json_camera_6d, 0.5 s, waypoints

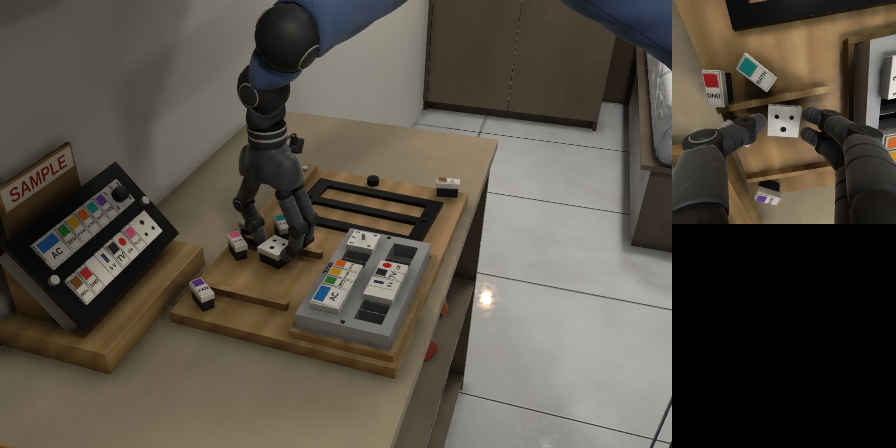R -100 25 1141, 2 84 54, 82 29 -49, 46, tips 0 -35 177, 15 33 178, -15 34 178. Base. Camera 697, -1 -84 -54
{"arm": {"position": [-0.100, 0.025, 1.141], "rotation": [0.575, -0.447, 0.685, 0.818, 0.295, -0.494], "gripper": 0.046, "thumb": [0.000, -0.035, 0.177], "index": [0.015, 0.033, 0.178], "middle": [-0.015, 0.034, 0.178]}, "base": [0.000, 0.000, 0.000]}

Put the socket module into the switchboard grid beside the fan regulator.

{"arm": {"position": [-0.100, 0.029, 1.144], "rotation": [0.567, -0.447, 0.692, 0.824, 0.293, -0.485], "gripper": 0.025, "thumb": [0.000, -0.023, 0.174], "index": [0.015, 0.024, 0.176], "middle": [-0.015, 0.025, 0.177]}, "base": [0.000, 0.001, 0.000]}
